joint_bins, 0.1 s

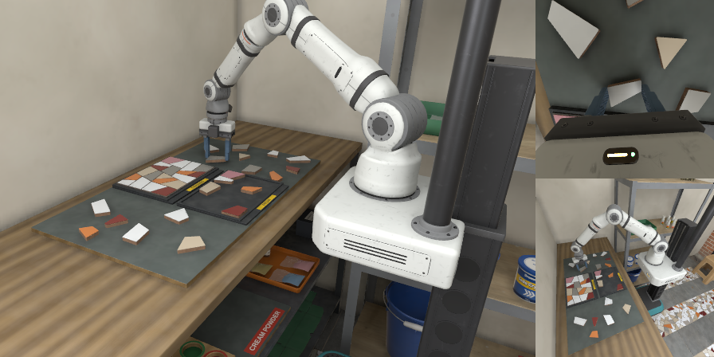R joints 18 54 82 0 43 59, 660 -192 36, 0 0 -100, -97 -23 0, 60. Torso joints 591. Base. Camera -115 985 573, 41 -82 -40, -89 -46 4

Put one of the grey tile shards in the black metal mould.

126 122 135 128 127 123 120 128 128 128 128
